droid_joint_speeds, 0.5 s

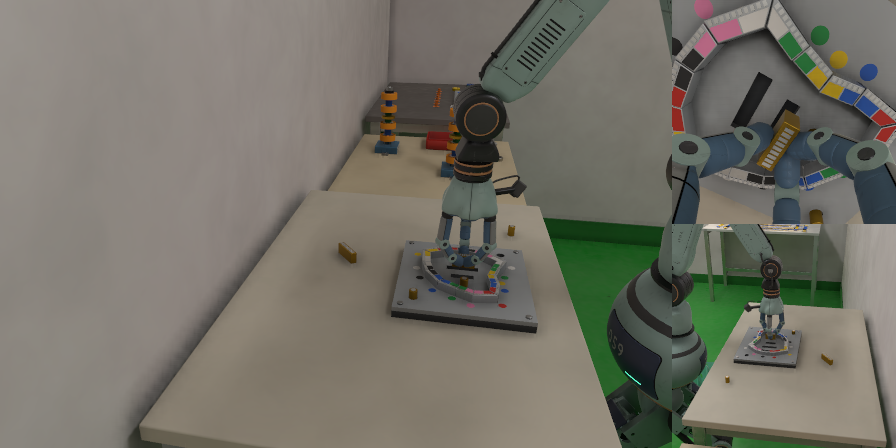R joints 12 6 131 -2 34 -86, 312 -86 57, -2 -5 -100, 26 96 -6, 7, tips 0 -16 146, 6 7 143, -7 7 143. Torso joints 231. Base. Camera 574 731 484, -5 -91 -40, -100 5 0

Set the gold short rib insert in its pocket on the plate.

[-0.02, 0.06, -0.02, -0.03, -0.01, 0.06, 1.00, 0.000, 0.000, 0.000, 0.000, 0.000, 0.000, 0.000, 0.000, 0.000, 0.000, 0.000, 0.000, 0.000]
